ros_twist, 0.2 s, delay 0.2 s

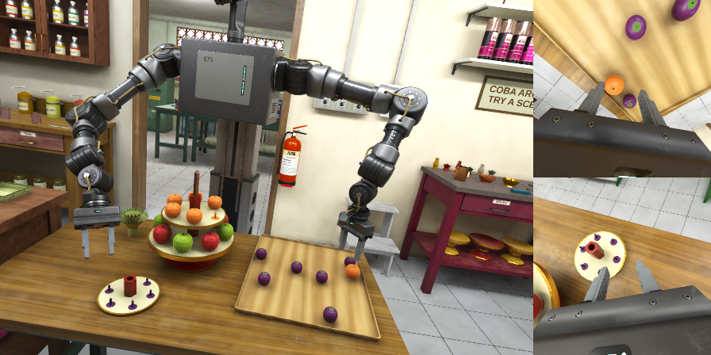R 606 -117 97, 48 46 -74, 69 -72 0, 47. L 269 544 97, 0 0 -100, -70 -71 0, 59. Base. Camera 1208 440 578, -94 -20 -29, -25 96 13

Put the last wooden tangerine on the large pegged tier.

right_twist: {linear: {x: 0.000, y: 0.000, z: 0.000}, angular: {x: 0.00, y: 0.00, z: 0.00}}
right_gripper: {position: 0.047}
left_twist: {linear: {x: 0.002, y: 0.011, z: -0.019}, angular: {x: 0.00, y: 0.01, z: -0.02}}
left_gripper: {position: 0.059}
cmd_vel: {linear: {x: 0.000, y: 0.000}, angular: {z: 0.00}}
